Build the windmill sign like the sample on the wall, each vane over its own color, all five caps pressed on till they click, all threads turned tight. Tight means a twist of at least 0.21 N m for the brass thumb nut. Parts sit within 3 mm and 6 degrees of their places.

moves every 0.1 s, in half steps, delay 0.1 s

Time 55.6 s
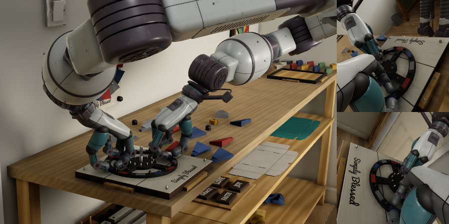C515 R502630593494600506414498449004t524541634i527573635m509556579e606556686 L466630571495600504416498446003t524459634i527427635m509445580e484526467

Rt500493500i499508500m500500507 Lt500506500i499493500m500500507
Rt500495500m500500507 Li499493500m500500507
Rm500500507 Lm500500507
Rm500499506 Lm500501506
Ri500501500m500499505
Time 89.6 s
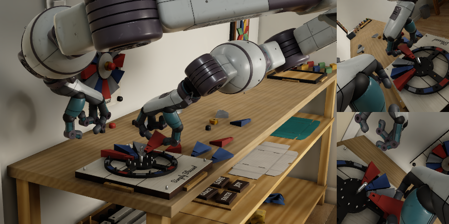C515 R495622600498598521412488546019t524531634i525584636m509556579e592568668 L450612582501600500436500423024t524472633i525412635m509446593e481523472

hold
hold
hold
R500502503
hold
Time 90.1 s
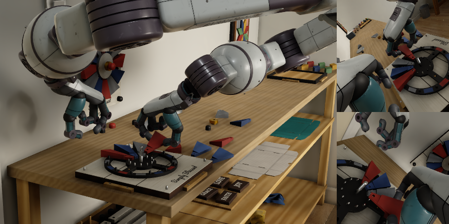C515 R495622600498598522412488546019t524531634i525584636m509556578e592568668 L450612582500600500436500423024t524472633i525412635m509446593e481523472

hold
hold
R497504498498498499500
R496508499497496498500
R496510499498496499500
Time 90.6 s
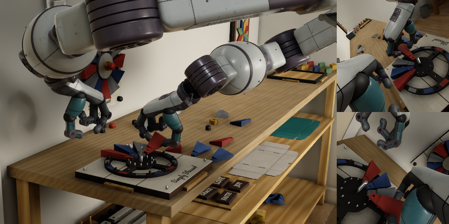C515 R495623600498598521412488546019t524531634i525584636m509556578e592568668 L450612582500600500436500423024t524472633i525412635m509446593e481523472

R497508500
hold
hold
hold
R502500501
hold
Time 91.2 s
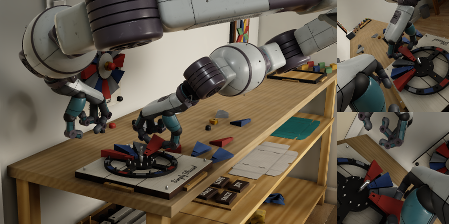C515 R494624600498598521411489545019t524531634i525584636m509556578e593568668 L450612582500600500436500423024t524472633i525412635m509446593e481523472

R503502500
R501506498
R500508500
R500506500
hold
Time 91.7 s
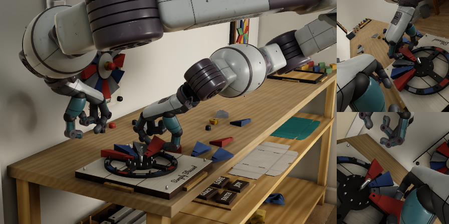C515 R495625600498598520411489545019t524531634i525584636m509556578e593569668 L450612582500600500436500423024t524472633i525412635m509446593e481523472

R500502500
hold
hold
R500502500
Rt501507497i501493497
R500502500t500502499i500497499
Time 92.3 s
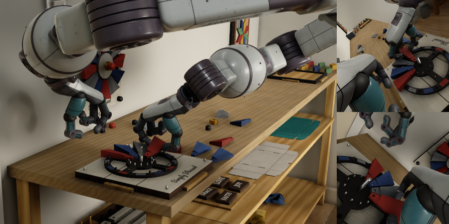C515 R495626600498598520411489545019t524531634i525584636m509556578e593569668 L450612582500600500436500423024t524472633i525412635m509446593e481523472

Rt500499500i500501500
hold
Rt500498500
Ri500502500
Rt500496500i499505500m500499505
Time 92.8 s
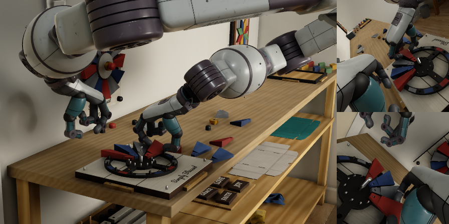C515 R495626600498598520411489545020t524530634i525585636m509556578e593569668 L450612582500600500436500423024t524472633i525412635m509446593e481523472

Rt500496500i499505500m500499507
Ri500504499m500500507
Ri500501499m500500508
R500498500m500500507
R501480498t500501500m500499506
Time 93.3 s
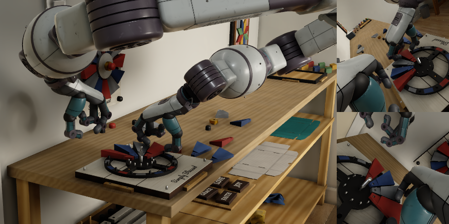C515 R495626600498598520411489545027t524525634i525590635m509555587e593569668 L450612582500600500436500423024t524472633i525412635m509446593e481523472

R504462501500498500500e496480512
R516452528497494500500e518470539
R531458564497492500500e551466568 L504500501t500502500i500498500
R547476599496490499500e587468587 L527504511500510500500t500503500i499497500
R554492617494486501500e609468594 L553506523500524500500
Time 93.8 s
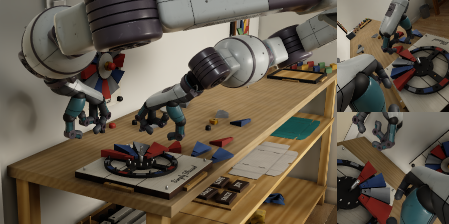C515 R497618606497598520410489542026t524526634i525590635m509554592e597564675 L450612582500600500436500423024t524473633i525411635m509446593e481523472

R556506627494486501500e623468593 L584514532500538500500
R555510628494486501500e626464582 L605518538500546500500
R553508627494486501500e626458572 L614518542501550498500
R555510626494486501500e626458562 L617518542500552497500
R555510626494486501500e624456553 L618520543500552497500
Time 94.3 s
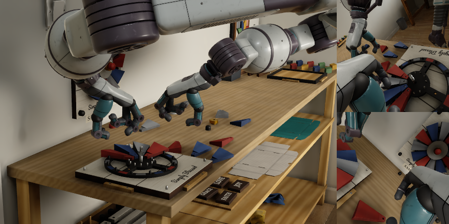C515 R511618636494599515405490531026t524526634i525590635m509554592e626555697 L471615590500600501415501448028t524475633i525409635m509446593e479525480

R555508626496486499500e618452543 L619518546500552497500
R553508627494486498500e613450534 L617518545500552497500
R555510626493486499500e605450528 L618518543498552496500
R555510626494486501500e597448522 L617518542498552496500
R553510624494486501500e585446518 L618518543500552497500
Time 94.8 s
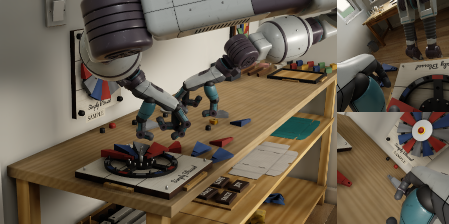C515 R524621668493599510402492519026t524526634i525590635m509554592e656543707 L501620601502600500400502491028t524475633i525409635m509446593e476531498

R552508626493486499500 L617518545500552497500
R555508626494486498500 L618520543498552496500e508530615
R553508624494486498500 L615518544498552496500e514528619
R551508623496486499500 L609514542500548497500e519524616
R549508616496486499500 L587514532498538499500e521520594
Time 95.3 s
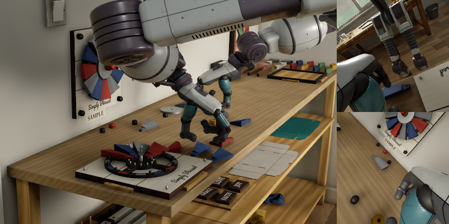C515 R538623699493600504400493507026t524526634i525590635m509554592e673529711 L531625612504600498407505537028t524475633i525409635m509446593e477538526

R546510607496488499500 L561510522500528500500e517516569
R536508588496490499500 L536504513500516500500e512508540
R530518566497492498500 Le507504518
R518516539
R509510517500498500500
